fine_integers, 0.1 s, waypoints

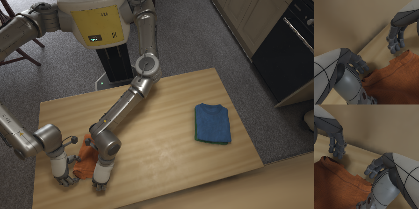R 767 -230 45, 1 18 -98, 96 -27 -4, 69, tips 12 8 134, 25 93 135, 6 94 135, -11 94 131. L 808 -118 44, -12 -14 -98, -91 42 5, 68, tips 12 -9 134, 25 -93 136, 6 -93 135, -11 -94 132. Base. Camera 926 111 871, -44 11 -89, 23 97 0
76670,-22977,4546,-23936,-18015,-1693,6925,1164,818,13391,2450,9340,13519,633,9385,13535,-1129,9383,13089,80804,-11825,4361,16051,-24938,774,6842,1171,-862,13394,2471,-9309,13555,648,-9338,13539,-1128,-9404,13151,0,0,0

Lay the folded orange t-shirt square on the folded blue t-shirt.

76758,-22949,3965,-24002,-18119,-1923,6960,1206,788,13392,2446,9362,13519,629,9406,13537,-1125,9404,13089,80926,-11801,3749,15987,-24887,1041,6879,1116,-846,13386,2467,-9330,13555,643,-9359,13542,-1124,-9424,13152,-17,-30,1
